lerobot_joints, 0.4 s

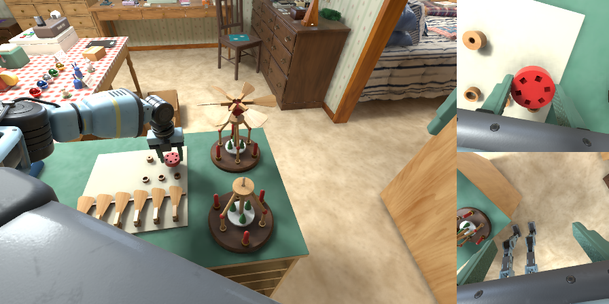R joints 126 41 -91 89 -73 103 -129, 491 -234 407, 0 0 -100, 0 -100 0, 110. L joints 89 51 -97 71 87 -69 51, 529 417 52, 0 0 -100, 51 -86 0, 56. Torso joints 491. Base. Camera 124 31 616, 65 26 -71, 38 -93 0
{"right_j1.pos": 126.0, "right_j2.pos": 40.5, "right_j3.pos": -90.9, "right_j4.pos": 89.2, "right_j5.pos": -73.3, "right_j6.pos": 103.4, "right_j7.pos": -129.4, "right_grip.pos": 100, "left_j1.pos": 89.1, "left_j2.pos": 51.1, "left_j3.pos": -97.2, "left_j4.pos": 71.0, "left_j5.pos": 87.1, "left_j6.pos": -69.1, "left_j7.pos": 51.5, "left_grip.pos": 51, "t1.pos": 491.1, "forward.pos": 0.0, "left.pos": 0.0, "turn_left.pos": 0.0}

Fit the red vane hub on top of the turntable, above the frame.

{"right_j1.pos": 126.2, "right_j2.pos": 40.6, "right_j3.pos": -90.8, "right_j4.pos": 89.3, "right_j5.pos": -73.3, "right_j6.pos": 103.5, "right_j7.pos": -129.4, "right_grip.pos": 100, "left_j1.pos": 97.2, "left_j2.pos": 54.5, "left_j3.pos": -97.7, "left_j4.pos": 80.2, "left_j5.pos": 88.3, "left_j6.pos": -76.2, "left_j7.pos": 55.6, "left_grip.pos": 42, "t1.pos": 490.4, "forward.pos": -0.1, "left.pos": 0.0, "turn_left.pos": 0.0}
